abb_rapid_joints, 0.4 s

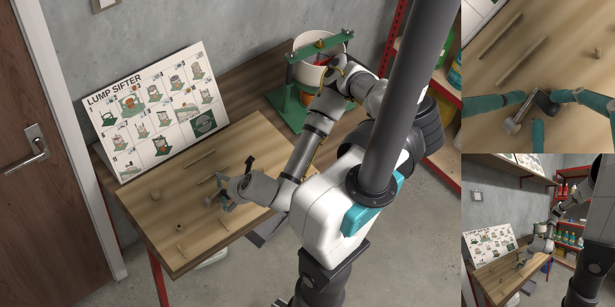R joints 58 30 -126 115 6 -83 -72, 438 -82 51, 56 -11 -82, -83 -19 -53, 34, tips 0 -23 199, 20 12 200, -21 12 200. Torso joints 517. Base. Camera -273 545 1543, 44 -40 -81, -67 -74 0
MoveAbsJ [57.6,30.4,-125.8,114.8,6.2,-83.2,-72.0], vmax, fine, tool0;
g_MoveTo 34.2;
Set_thumb [0.0,-23.4,199.3];
Set_index [20.1,11.9,199.8];
Set_middle [-20.5,12.0,199.6];
Set_torso [517.1];
Set_base [0.0,0.0,0.0];

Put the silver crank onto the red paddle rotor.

MoveAbsJ [55.7,30.3,-126.0,111.5,4.5,-80.7,-72.1], vmax, fine, tool0;
g_MoveTo 34.4;
Set_index [20.2,11.9,199.7];
Set_middle [-20.7,11.5,200.0];
